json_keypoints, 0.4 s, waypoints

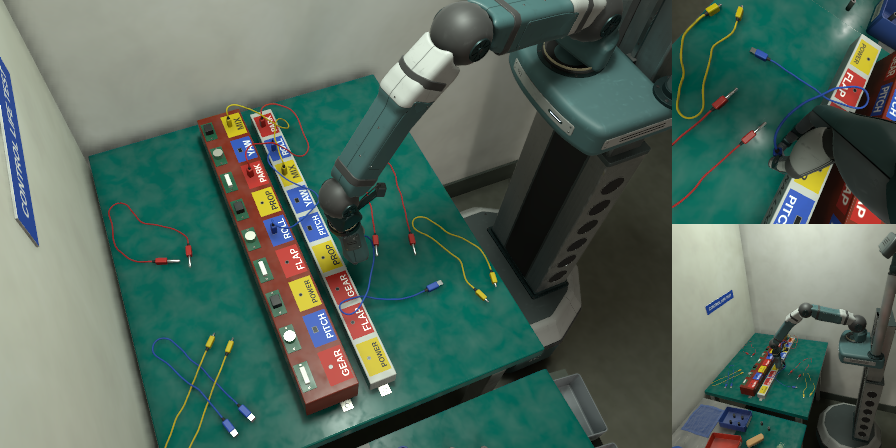R 558 66 59, -23 -61 -76, 8 77 -64, 2, tips 16 35 125, 16 60 126, 7 44 67. Base. Camera 879 729 1226, -21 -51 -83, -92 38 0
{"arm": {"points": [585.2, 138.7, 149.6, 556.9, 57.0, 65.7, 558.6, 74.2, 51.3], "thumb": [16.3, 34.8, 124.7], "index": [16.1, 60.1, 125.7], "middle": [6.6, 44.4, 66.5]}, "base": [0.0, 0.0, 0.000]}

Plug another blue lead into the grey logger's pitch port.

{"arm": {"points": [586.0, 138.2, 144.3, 568.9, 56.5, 57.5, 569.0, 72.2, 45.1], "thumb": [15.7, 40.1, 123.1], "index": [16.8, 55.2, 124.3], "middle": [6.5, 44.5, 66.7]}, "base": [0.1, 0.0, 0.001]}
